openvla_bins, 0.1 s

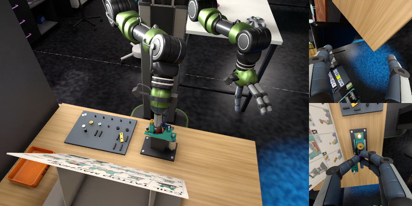R 19 60 652, 1 66 75, 24 -73 64, 1, tips 0 -10 145, 12 8 147, -12 8 146. L 338 21 713, 20 98 6, -21 -1 98, 126, tips 0 75 145, 12 -74 147, -12 -74 147. Base. Camera 1533, 1 -69 -72

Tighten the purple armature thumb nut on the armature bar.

128 127 128 128 156 156 0 128 128 128 128 128 128 128 128 128 128 128 128 128 128 128 255 128 128 128 128 128 128 128 128 128 128 128 128
